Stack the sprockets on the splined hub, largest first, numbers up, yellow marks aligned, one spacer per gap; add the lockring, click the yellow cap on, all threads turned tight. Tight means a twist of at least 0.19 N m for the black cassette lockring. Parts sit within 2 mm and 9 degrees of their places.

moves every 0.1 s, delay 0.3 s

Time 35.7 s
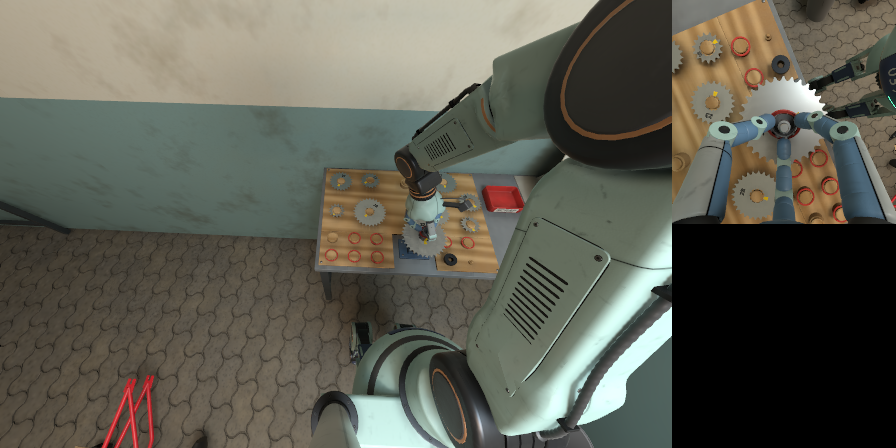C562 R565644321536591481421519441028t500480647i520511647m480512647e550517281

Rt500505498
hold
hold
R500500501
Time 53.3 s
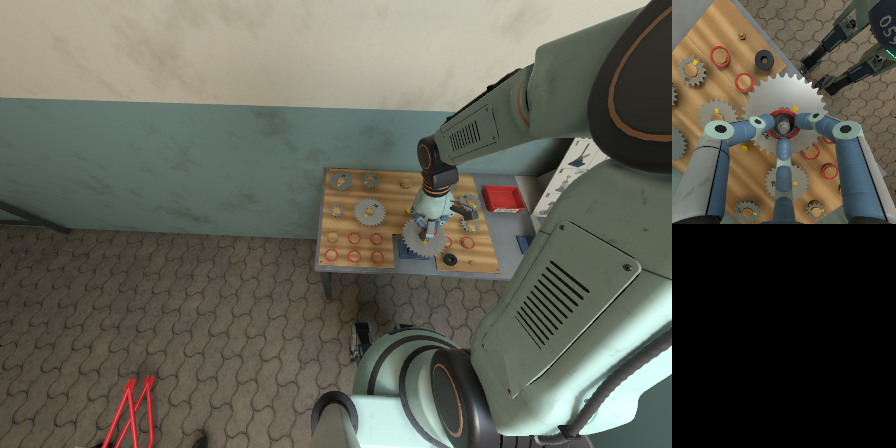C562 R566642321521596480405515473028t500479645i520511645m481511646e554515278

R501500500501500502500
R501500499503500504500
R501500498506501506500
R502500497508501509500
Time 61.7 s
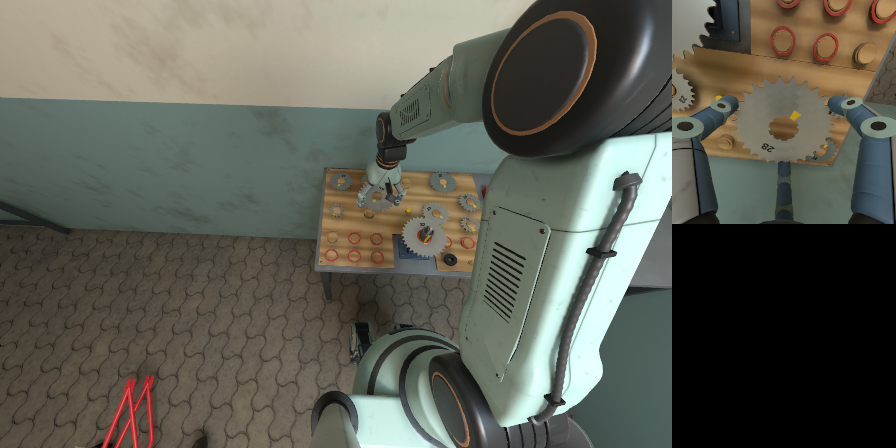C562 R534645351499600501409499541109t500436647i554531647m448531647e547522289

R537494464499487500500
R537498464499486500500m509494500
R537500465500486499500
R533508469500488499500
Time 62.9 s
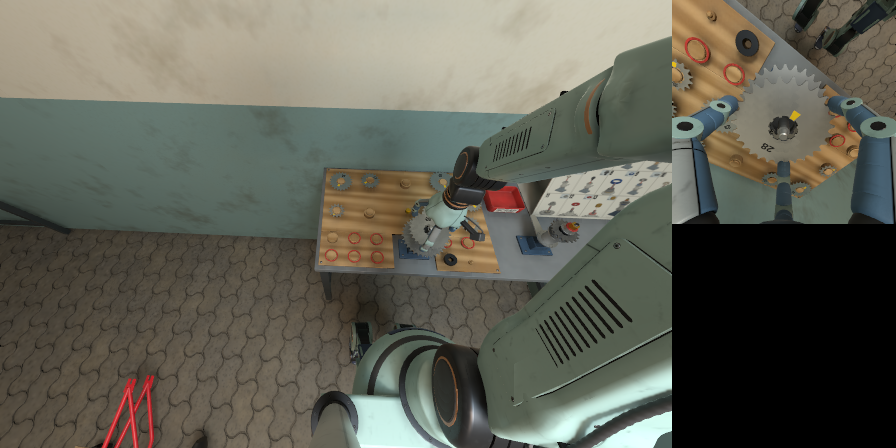C563 R567643320499600500400499496109t500436647i554531647m448530647e558510269

R500501500
R500502501
R499502501499500500500
R499501500
hold
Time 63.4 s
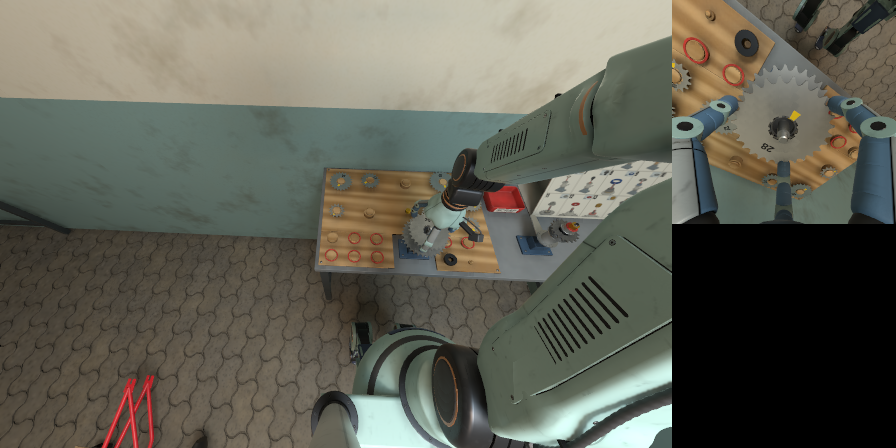C562 R567644320500600500400500496109t500436647i554531647m448530647e558511270

hold
R500503500
R500505501
R500504501
R500502500
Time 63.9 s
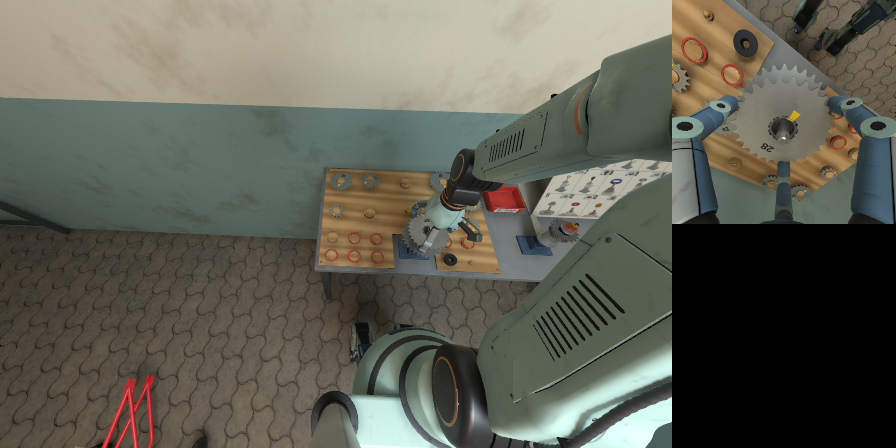C562 R567645320500600499400500496109t500436647i554531647m447530647e558511271

R500501500
hold
hold
R500502500m509496501
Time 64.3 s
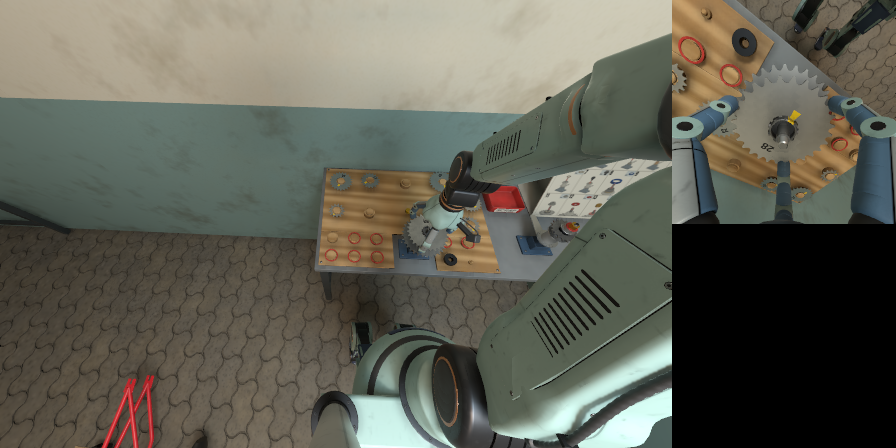C562 R567646320500600499400500496108t500436647i554531647m448530647e559512272

R500505501
R500508501
R500510501
R500508500
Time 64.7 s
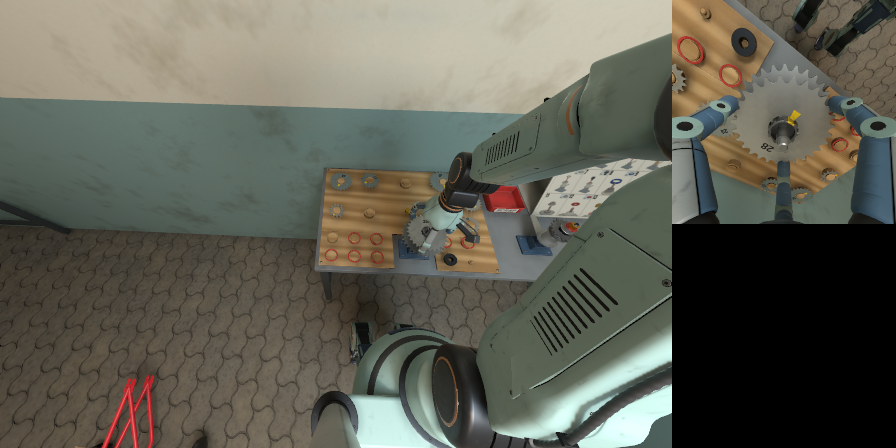C562 R567647320500600499400500496109t500436647i554531647m448530647e559512273

R500505500t501506500i492495500m506497500
Rt500502500i497498500m502499500
Rt500499500i501501500m499500500
Rt500497500i503502500m497502500
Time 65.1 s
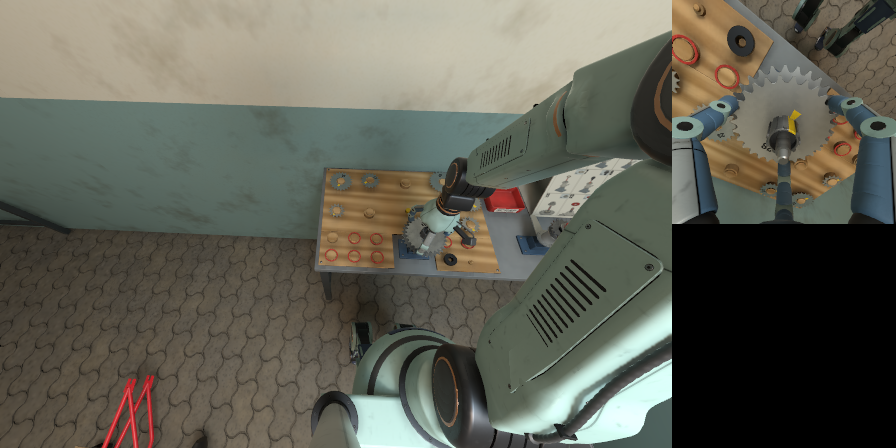C562 R567651320500600499400500496108t500436647i555531647m448530647e559514276

Rt500495500i504503500m496503500
Rt500494500i505503500m493504500
Rt500496500i503502500
Rt500499500
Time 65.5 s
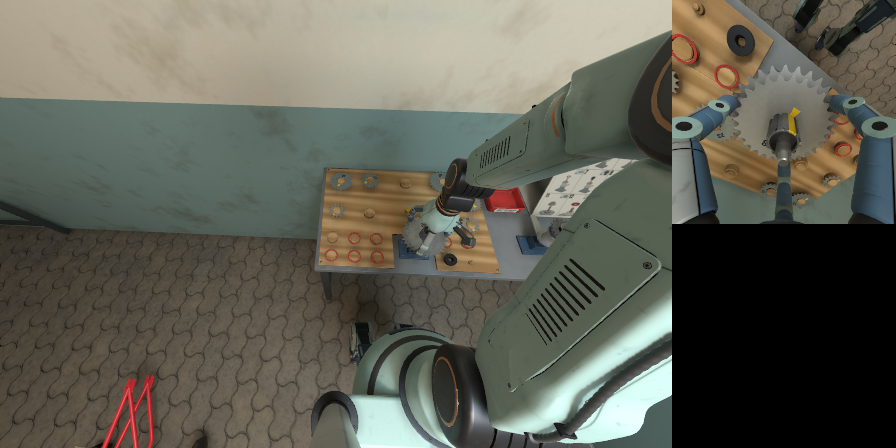C562 R567651320500600499400500496113t500434647i557532647m447531647e559514276

Rm498501499
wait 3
R500495500
R500488500t500507500i495498500m506497500
R500480500t500513500i490495500m511493500
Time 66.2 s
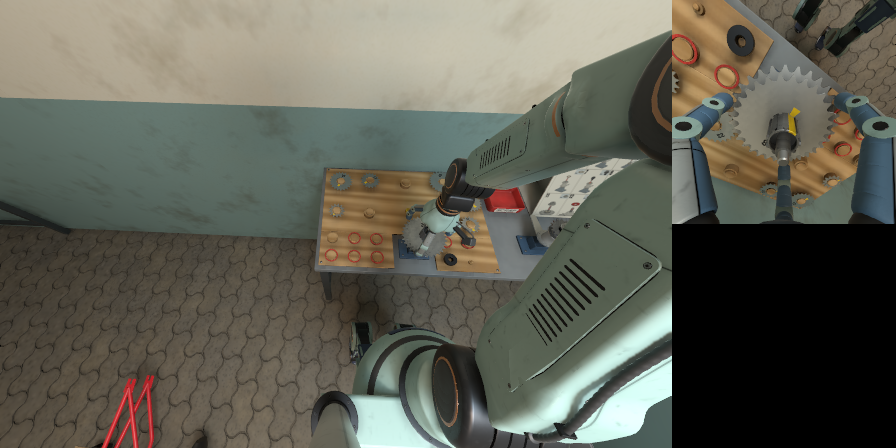C562 R567651320500600499400500496124t500430647i560535647m440535646e559514276

R498474500i490494500m511493500
R488469502t500508500i490494500m511493500
R475470505t500504500i490494500m511494500
R460482507t500503500i490494500m511494500
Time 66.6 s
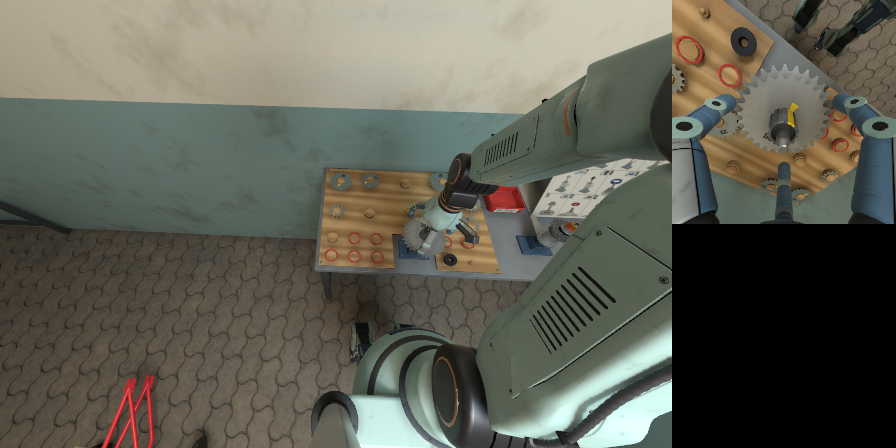C562 R567646320500600499400500496113t500436647i557533647m444532646e559512272

R451497509500499501500t500505500i490494500m511494500
R447506511t500508500i490494500m510494500
R448512510t500509500i490494500m505497500
R450518509t500511500i495498500m504498500
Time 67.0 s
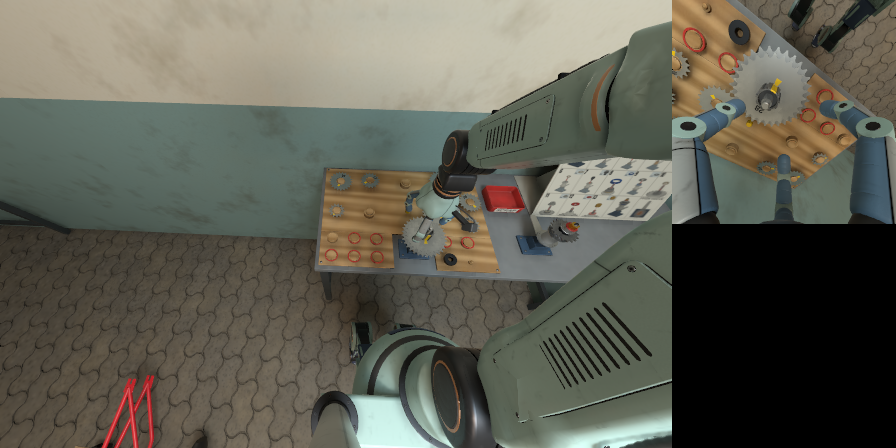C562 R556635322500600499400500496088t500444647i545526647m457525646e555508264

R452525508t500512500i495497500m503498500
R458533508t500501500m502499500
R465541507501500501500t500503499i491495498m508495499
R474547505t500501500i498499500m501499500
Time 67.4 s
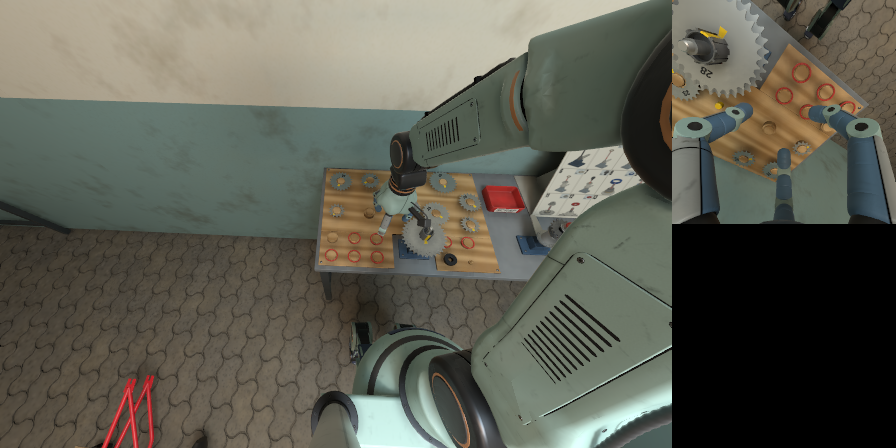C562 R534639326500600499400500495067t500454647i534519647m466520646e549511271

R483550503t500507499i495497499m505497499
R491543502t500504501i503502501m498501501
R497532500t500501500i499500500m501499500
R500521499t500501501i503502501m498502501
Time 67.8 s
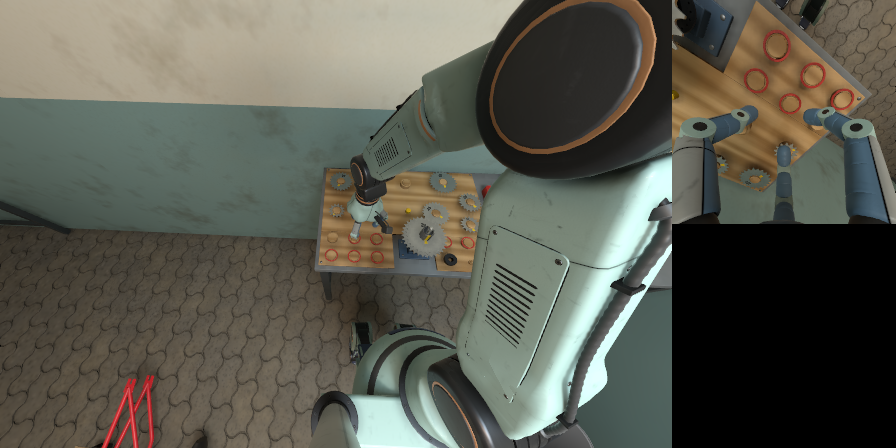C562 R519656329500600500400500495055t500459646i528516646m471517646e539520285

R500514499t500501500i502501500
R500507500m498501500
hold
hold
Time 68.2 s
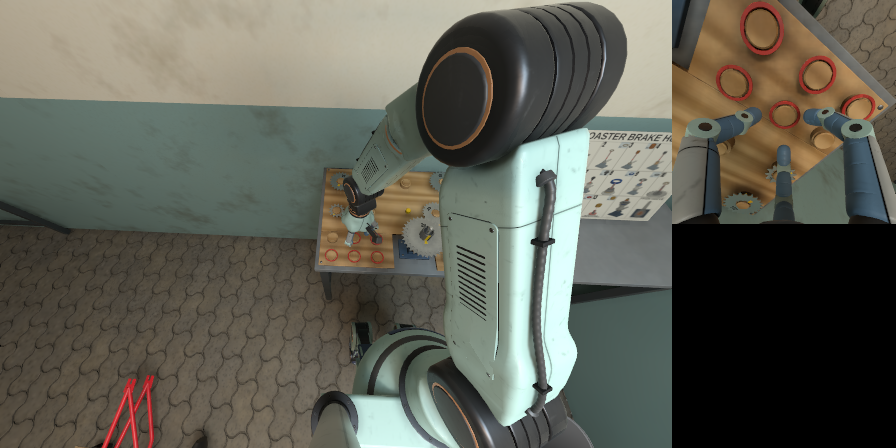C562 R516670329500600500400500495054t500463647i529517647m471517646e534529295

hold
R500506499500499501500
R500511498
R500511498
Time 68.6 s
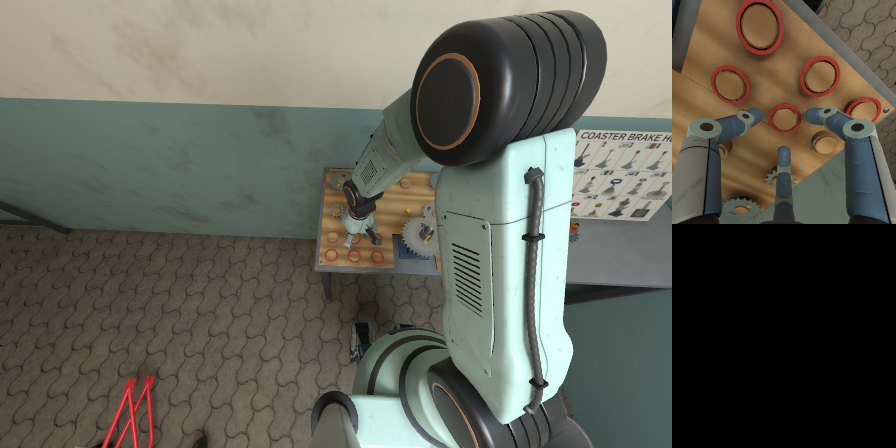C562 R516672329500600500400500495056t500464647i531518647m469518647e534530296

R500509499
hold
R500502500
Rt500506500i495497500m505497500
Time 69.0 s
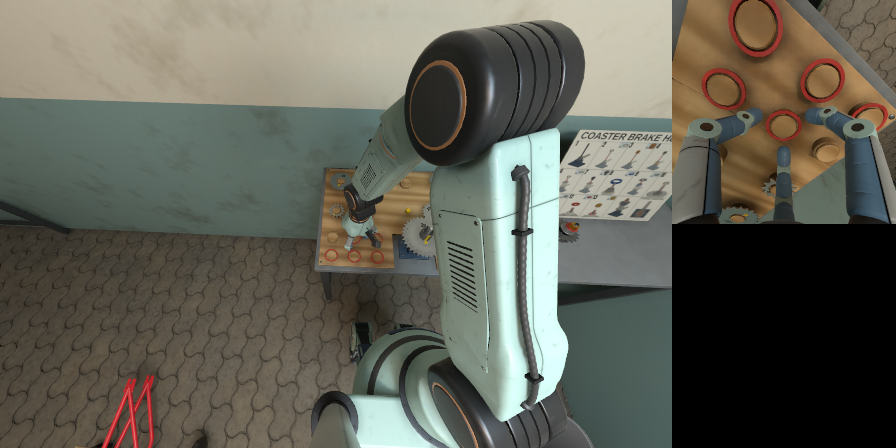C562 R516676328499600500400499494056t500464647i531518647m469518647e533533298

Rt500512500i490494500m510494500
Rt500512500i490494500m510494500
Rt500503499i497498499m503498499
Rt500502498i496498498m504498498
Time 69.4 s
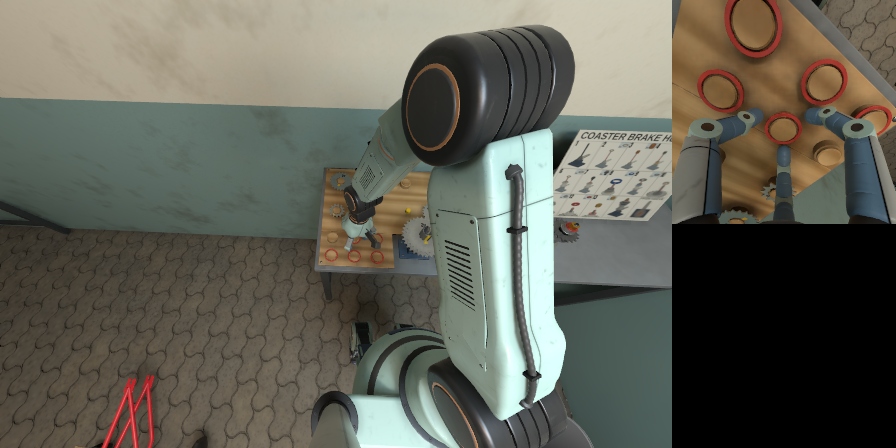C562 R516677328499600500400499494051t500467647i529517647m470517647e533534299

hold
Rt500504499i495497499m505498499
hold
hold
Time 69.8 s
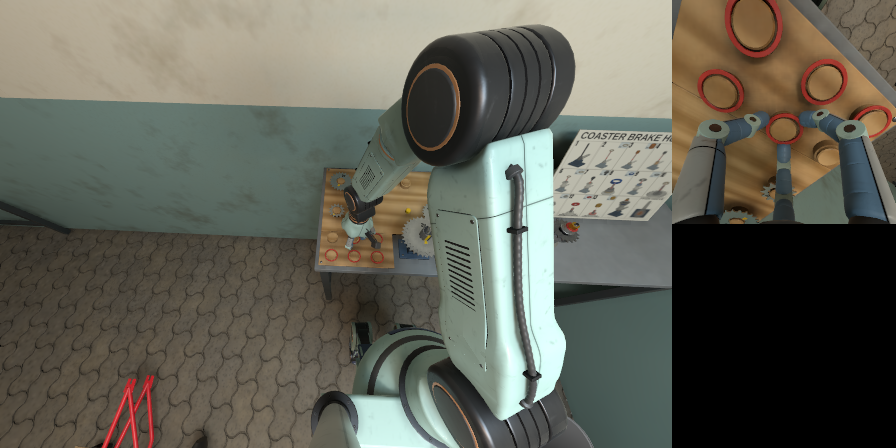C562 R516677328499600500400499494039t500473646i524514646m476514646e533534299

hold
Rm504498499
R500499500
R500497500
R500494500
R500488500
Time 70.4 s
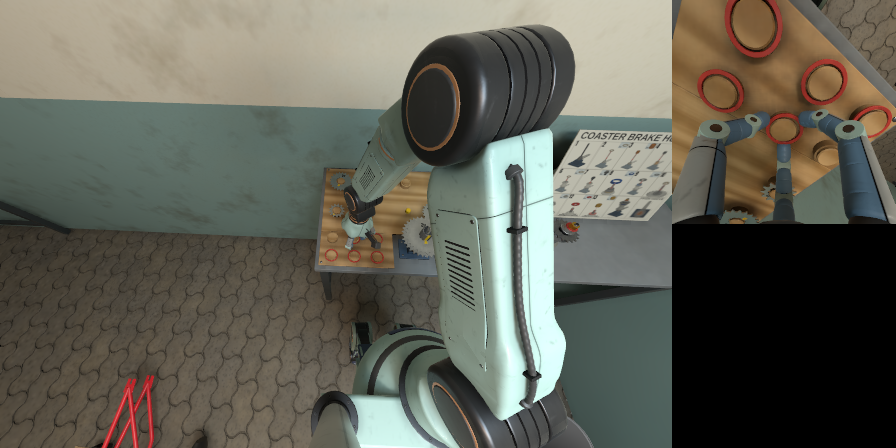C562 R516677328499600500400499494038t500473646i524514647m476513646e533534299

R501481500
R504468499
R507457499
R512453498
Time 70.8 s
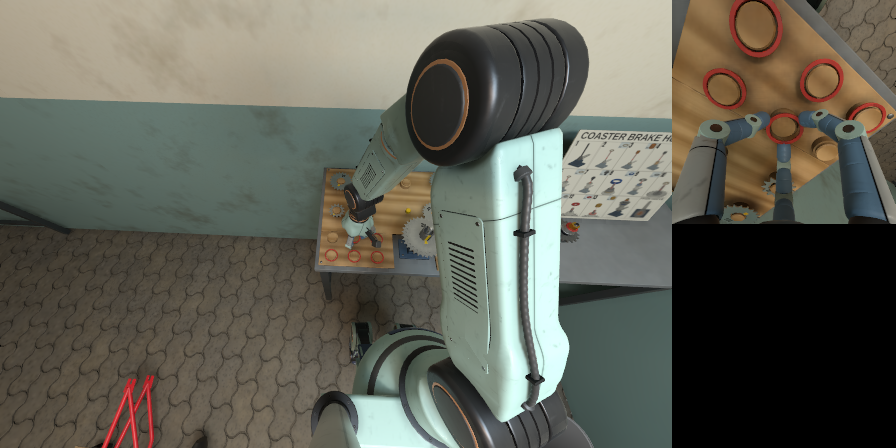C562 R516674328499600500400499494038t500473646i524514647m476513647e534531297

R518456497
R526459495
R533464494499500500500
R538470494
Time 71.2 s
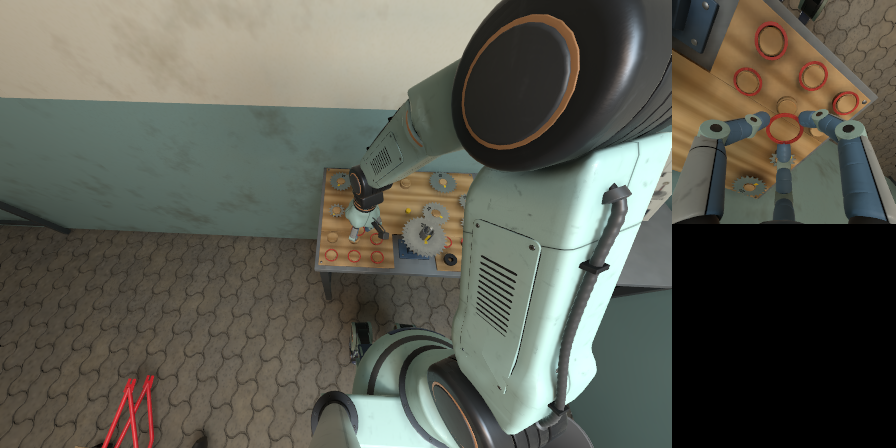C562 R519657328498600500400499494038t500473646i524514647m476513647e540521286

R542476494
R546482493499501500500
R548487492
R548492492
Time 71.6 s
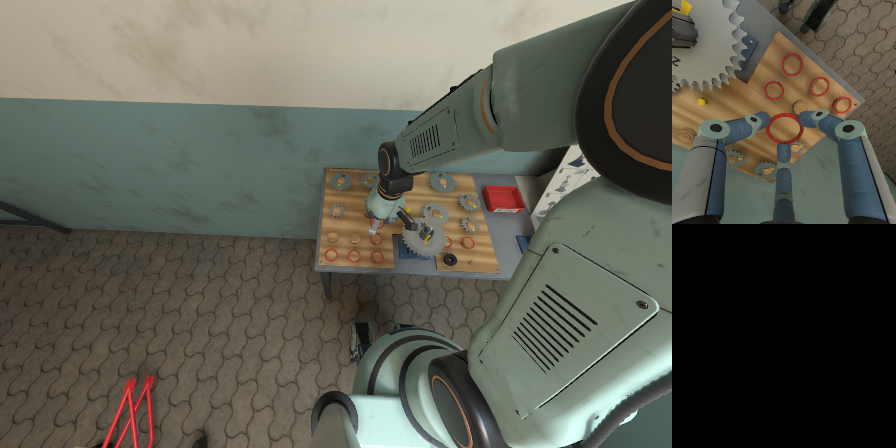C562 R532641326498600500400498494038t500473646i524514647m476513647e548512272

R548497492
R542507493499500499500
R535516495
R520520497
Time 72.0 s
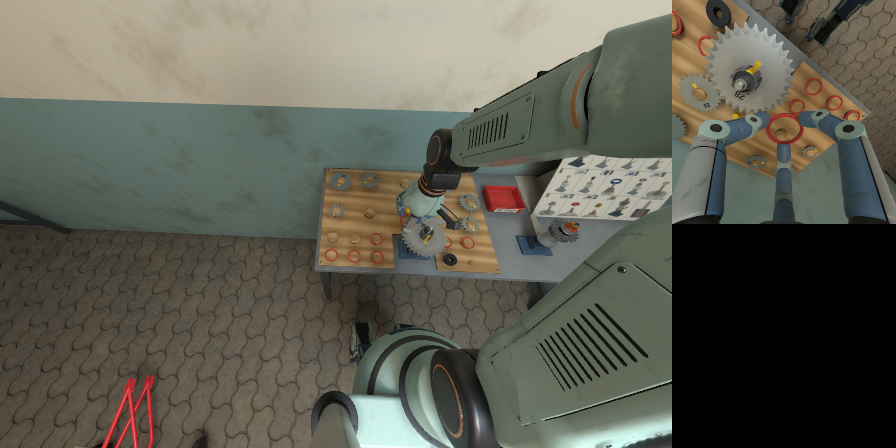C562 R553635323497600500400497495038t500473646i524514647m476513647e555508264

R507519499
R500513500
R500507500500500500500
R500503500
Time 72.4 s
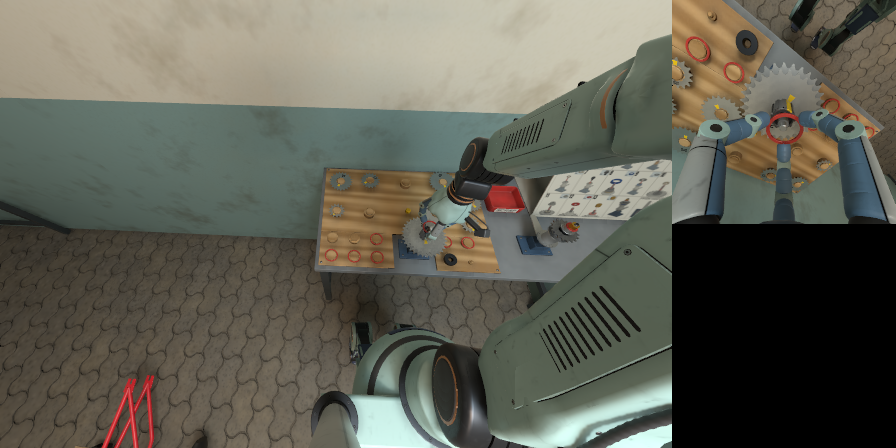C562 R567640320497600499400497495038t500473646i524514647m476513647e558510267

hold
hold
R500501500
hold
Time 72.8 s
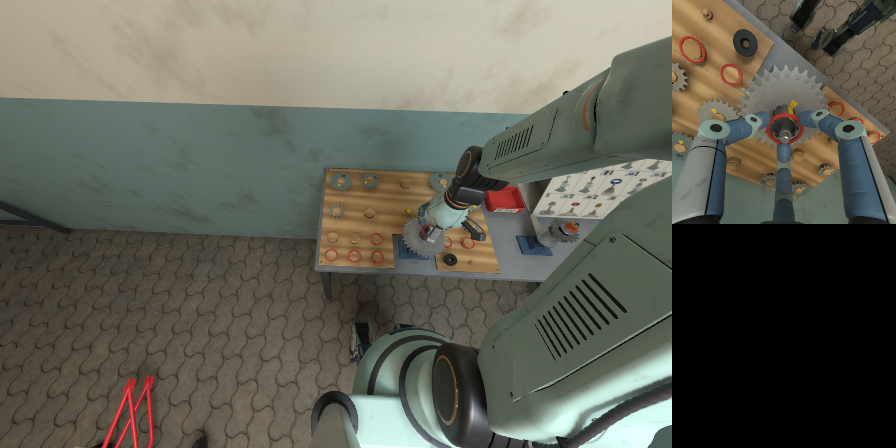C562 R567644320497600499400497495038t500473646i524514647m476513647e559511270

R500502500t500503500i495496498
R500502500
hold
hold
R500501500
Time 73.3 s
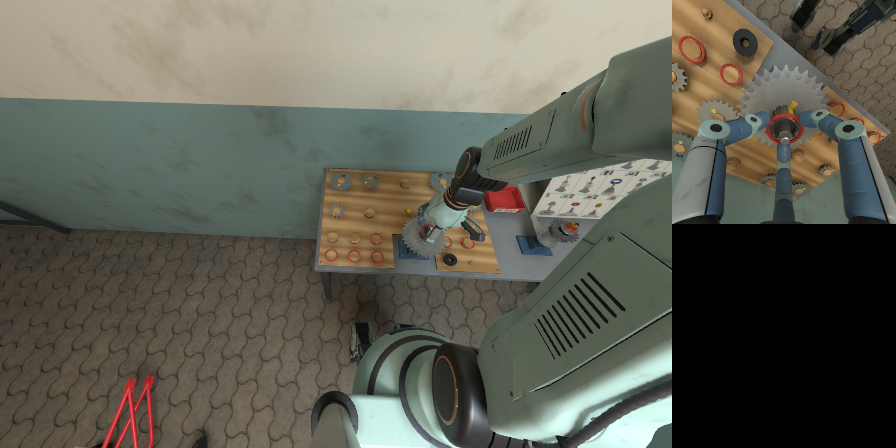C562 R567645320497600499400497495038t500473646i524514647m476513647e559511271

hold
hold
hold
R500502500
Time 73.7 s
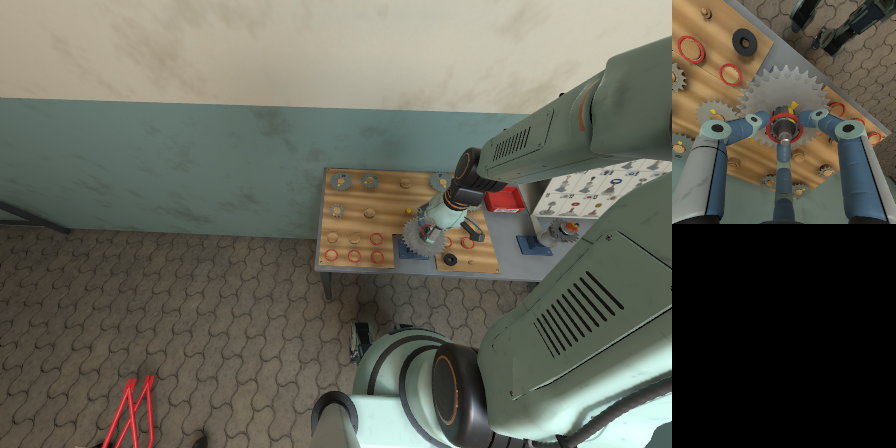C562 R567645320497600499400497495038t500473647i524513647m476513646e559511271

R500505500
R500509500
R500511500
R500509500
R500505500t500503499i496498499m503498499
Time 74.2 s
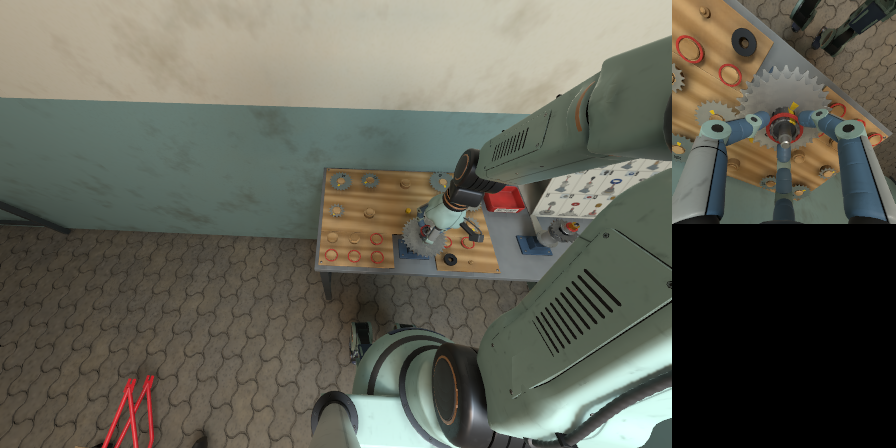C562 R567646320497600499400497495038t500473647i524513647m476513646e560512272

Rt500501500i499499500m501499500
Rt500499500i501501500m499501500
Rt500496500i503501500m497502500
Rt500494500i504502500m495503500
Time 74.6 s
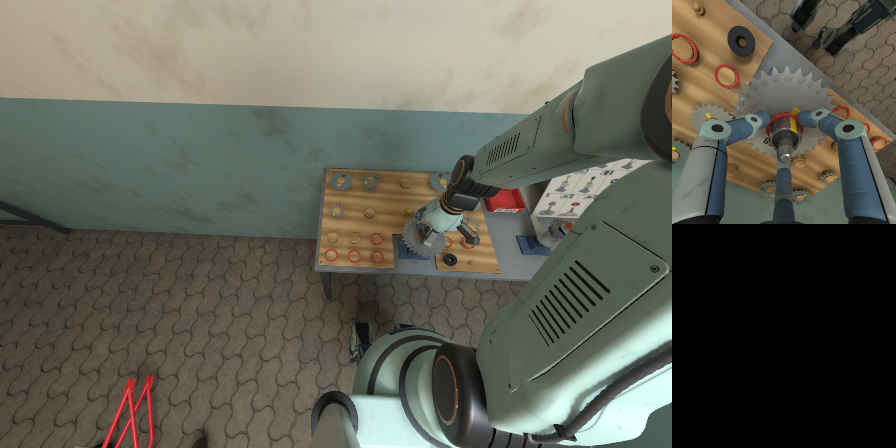C562 R567650320497600499400497495038t500473647i524513647m476513646e560513275

Rt500490500i507504500m493504500
Rt500490500i505503500m495503500
hold
Rt500495500
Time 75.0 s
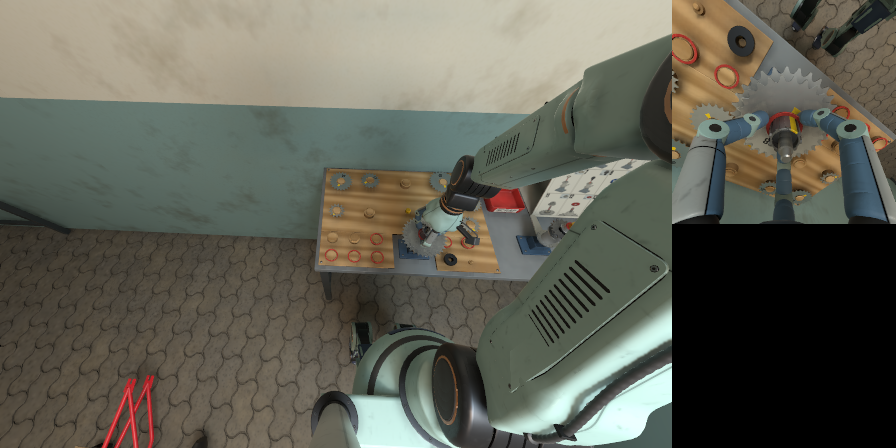C562 R567650320497600499400497495044t500471647i526514647m474515647e560513275

hold
Rt500499500
Rt500501500
hold
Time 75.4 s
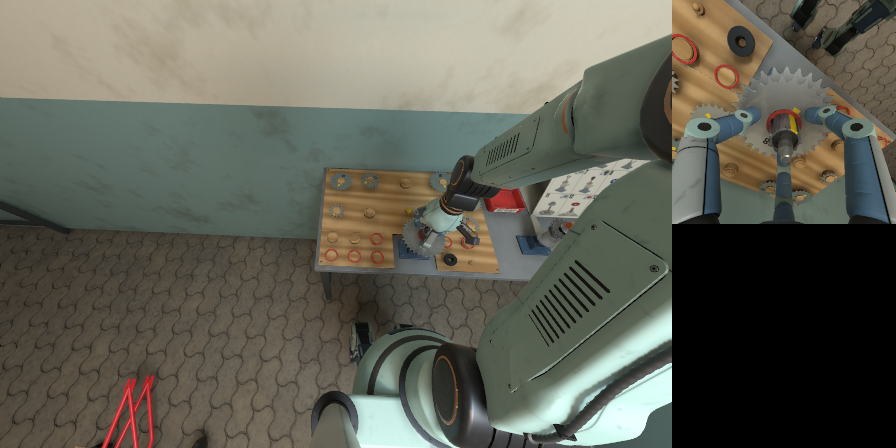C562 R567650320497600499400497495058t500461647i531517647m469518647e560513275

Rt500502500
Rt500503500
R500499500t500495500i506504500m494504500
R500495500t500480499i516510500m484510500
R500489500t500472500i523514500m477513500
R500481500t500480500m481511500
R501474502500499500500
R507472513500498500500
R514474525500497499500
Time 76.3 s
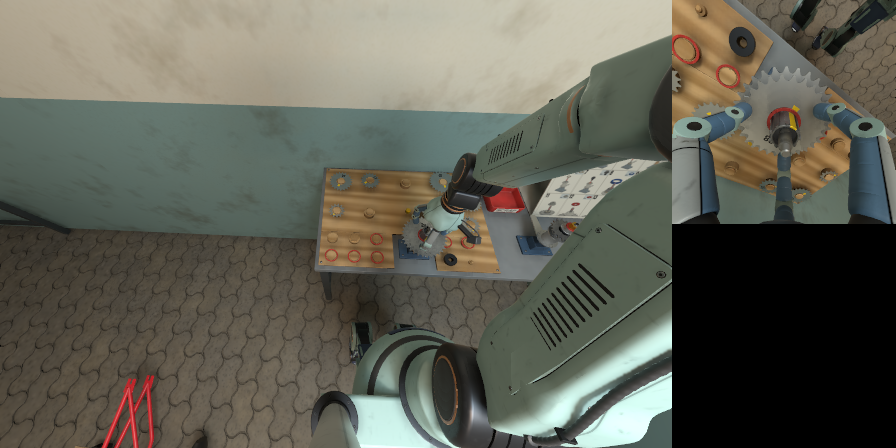C562 R567647320497600499400497495087t500446647i543525648m456525647e560512273

R521485537500497499500
R525496544500497500500
R527502546500498500500
R527504547500498499500
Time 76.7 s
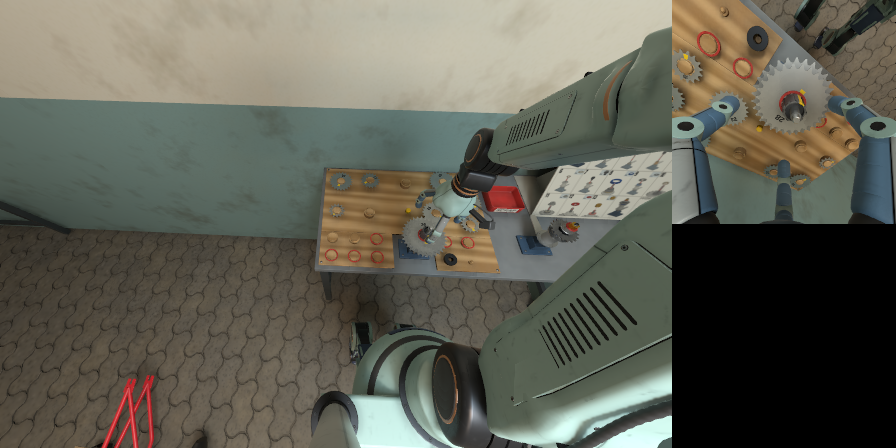C562 R570636326497600499400497492110t500437647i554531647m445531647e559510268

R526506546501497499500
R526508545501497499500
R526510545501497499500
R526513546501497499500
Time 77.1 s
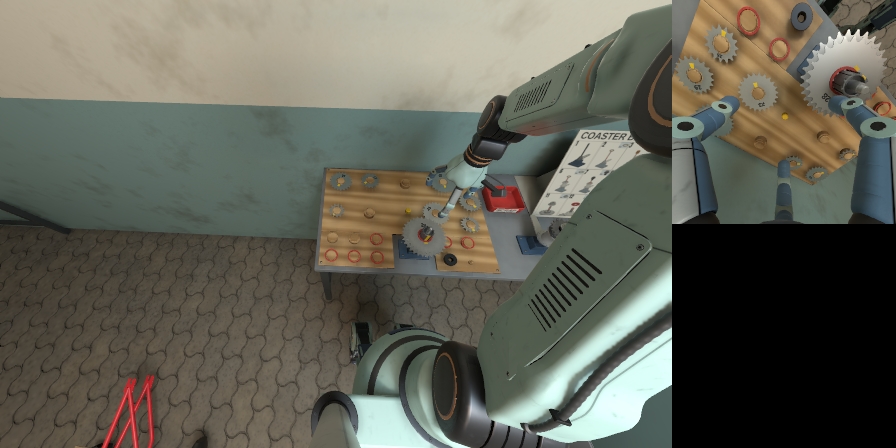C562 R581635345498600498401498488110t500437647i555532647m445532647e564517281

R525517544501497499500
R524521542501497499500
R522527539502497500500
R520534535502497500500
